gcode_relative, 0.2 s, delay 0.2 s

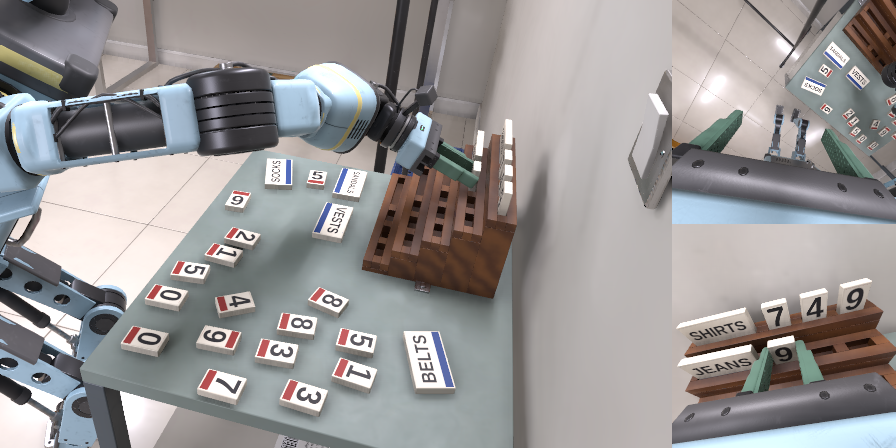R 778 -208 134, 83 -41 -38, -44 -90 0, 33. L 474 154 384, 0 0 -100, 0 -100 0, 110. Base. Camera 356 -959 594, 22 79 -58, 97 -21 8

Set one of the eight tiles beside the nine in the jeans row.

T1 G91 G1 X-1.4 Y0.4 Z0.9 A0.0 B0.0 C0.0 S47.8
